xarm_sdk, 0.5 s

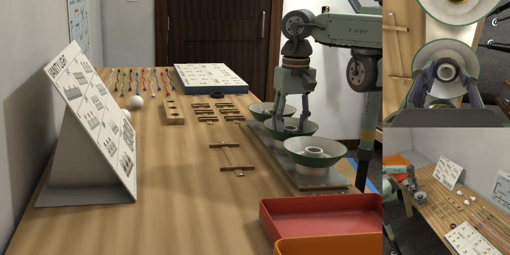R 536 124 925, 0 0 -100, -100 2 0, 53. Base. Camera 1029 1040 1253, -24 -92 -31, -97 25 1
arm.set_servo_cartesian([535.9, 124.1, 924.7, 180.0, -0.1, -91.1])
arm.set_gripper_position(374)
base.move(0.0, 0.0, 0.0)

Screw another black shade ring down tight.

arm.set_servo_cartesian([535.9, 124.1, 923.6, 179.9, 0.0, -158.3])
arm.set_gripper_position(329)
base.move(0.2, 0.0, 0.0)
